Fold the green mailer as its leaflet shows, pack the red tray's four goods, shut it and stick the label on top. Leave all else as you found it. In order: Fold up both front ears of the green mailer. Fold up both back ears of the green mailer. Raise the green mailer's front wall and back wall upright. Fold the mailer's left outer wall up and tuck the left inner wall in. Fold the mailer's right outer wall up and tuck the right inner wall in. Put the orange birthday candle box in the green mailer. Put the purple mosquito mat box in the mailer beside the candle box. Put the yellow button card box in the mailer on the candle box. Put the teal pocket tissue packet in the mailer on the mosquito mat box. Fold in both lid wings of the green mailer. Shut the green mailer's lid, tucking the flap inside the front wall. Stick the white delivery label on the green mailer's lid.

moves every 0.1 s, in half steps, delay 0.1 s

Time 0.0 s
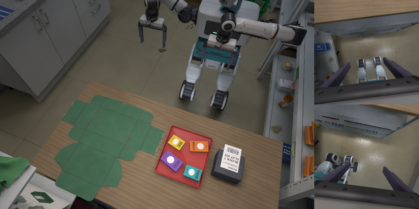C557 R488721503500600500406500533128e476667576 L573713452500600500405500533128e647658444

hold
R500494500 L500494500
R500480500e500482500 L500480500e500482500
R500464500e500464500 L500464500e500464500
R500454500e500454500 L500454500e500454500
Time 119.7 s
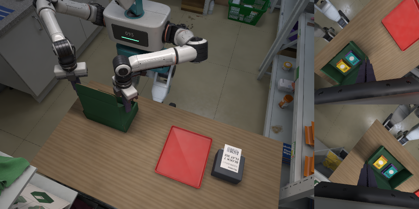C557 R402712403496599489599506514002e371636476 L461712380495599489564494424002e535648410

R528510509481568495500 L485510527489432518500
R525512511479556496500e513474523 L489510525487444518500
R520512512476544498500e506480524 L492512523485456518500
R515518515472526504500e498486524 L498516522478472517500
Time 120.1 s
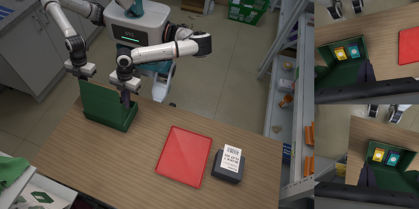C557 R408714405491597476595501468002e374630481 L459714386490597476592499461002e539644413

R511522519468512509500e499486526 L506522519469488515500
R507524521467504511500e503484521 L509524520468496513500
R506526522468500513500e508488509 L510524517467500511500
R504526519471500514500e507498496 L509526516469500510500
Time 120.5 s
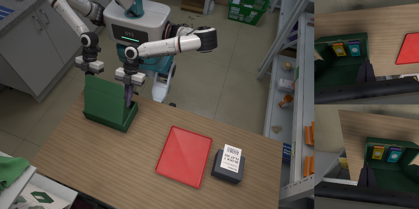C557 R410719410481585451592498462002e374625487 L460719391481585451594502467002e544640417

R503524514474500510500e507506484 L507524512473500508500
R502514508482500505500e504506486 L504514507482500505500
Re501504493
hold
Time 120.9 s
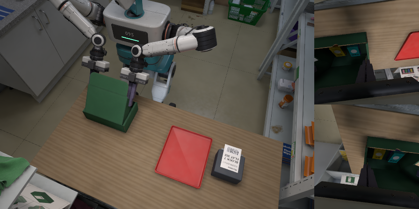C557 R411722412477576440593498462002e376626485 L460722393477576440594502466002e543640417

hold
R500500500500500500490 L502500499500498500518
hold
hold
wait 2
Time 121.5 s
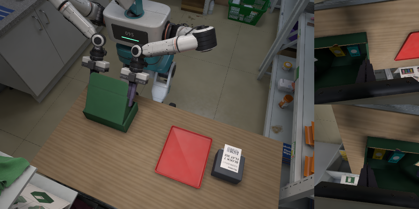C557 R411722412477577440593498463002e375626485 L460722393477577440594502466002e543640417

hold
L500494504
L508472523500502500500e513480520
L518450540e532472533
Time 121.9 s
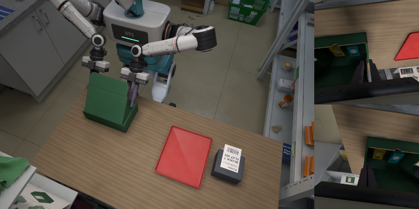C557 R411722412477577440593498462002e375626485 L461722393477577440594502467020e543640417

L532448537e549480534
L542458522502502499540e563496531
L551474501503510494500e577518523
L551490485505522484500e578534516
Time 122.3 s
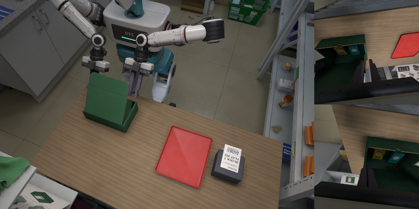C557 R411722412477577440593498462002e375626485 L467712400476577440594502465020e552636424

L532498480507542468500e551530508
L511496482512560456540e514516497
L500496488516570450540
L497498490517576452540
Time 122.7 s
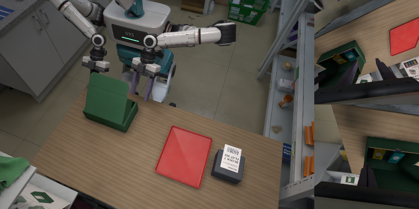C557 R411722412477577440593498462002e376626485 L474710397478585453578487439081e564642426

L493502495518580458526
L489506497519580464500
L487508501521582468500
L483508503523582471500e441508469
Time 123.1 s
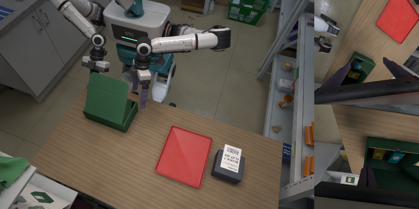C557 R411722412477577440593498462002e376626485 L473710396486596477525481405126e557644420

L474506507523574476500e432504472
L464506513519562480500
L439506527511538487500
L419506539502516495500
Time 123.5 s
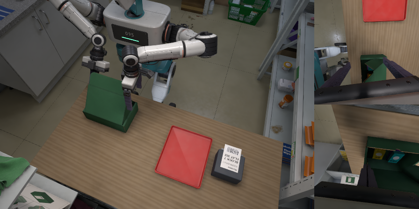C557 R411722412477577440593499462002e376626485 L466712398499600500466499406126e537645412

L430508539
R500500500499500498518 L458510531
L482508517501498502500
L494504506
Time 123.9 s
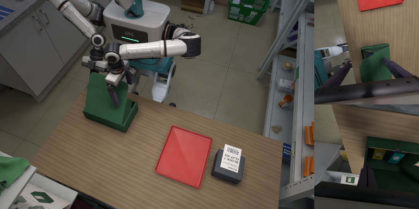C557 R411722412477577440593498462002e375626485 L453714405501600500462500407126e527644412

hold
hold
hold
R501498502
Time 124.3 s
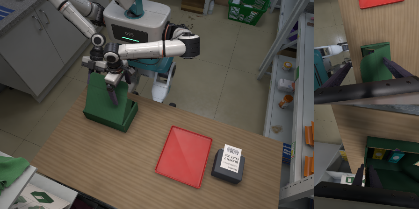C557 R411722412477577440593498462020e375626485 L453714405500600500463500407127e527644412

R509478520500502500500
R516452541e495482537
R509446550e477492545 L501500502
R492456548500502500500e466500549
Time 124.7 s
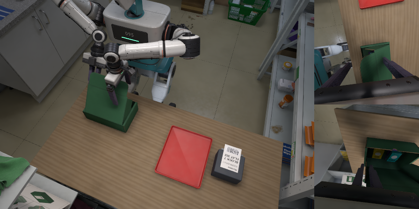C557 R413716418477577440592498462020e373624492 L453714405500600500463500407127e527644412

R466476533506502499500e448518547
R445494512513500495500e426546535
R441514476533500489500e432560497 L501504506502500499500
R448522440551500481500 L504510511503500498500
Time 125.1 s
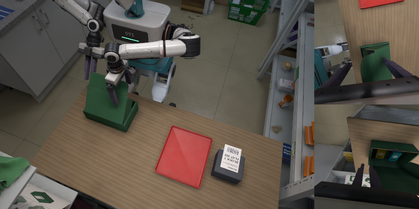C557 R407711423478580444592498461020e363629499 L453714405500600500463500407127e528644412

R460524428555498479500 L508516514505500497500e500500500
R465520433551496481500 L509518516507500496500e499502498
R473518435545496482540 L508520518510500497500e497508495
R485522428537496484540 L508522518511500496500
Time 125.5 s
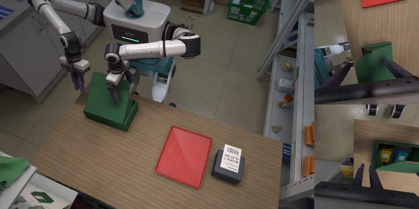C557 R397716410492597479592500461020e360640485 L454716408501600502463502407127e528644412

R500530422527498487540 L509524516511500496500
R522536417515500489540 L508528514509500495500
R541542413502500492540 L507530512509500495500
R555544419499500494540 L504528511509500495500
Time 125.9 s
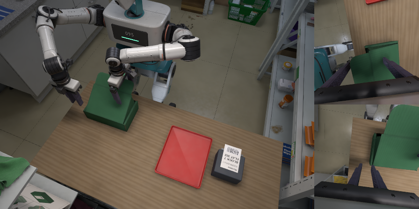C557 R397722394503600502593498463045e371651464 L455720412503600509463509407126e528647410

R568542430500500496540 L504524507509500495500
R582542445499500498536 L502516503
R587540458499500498500
R579536474499500498500
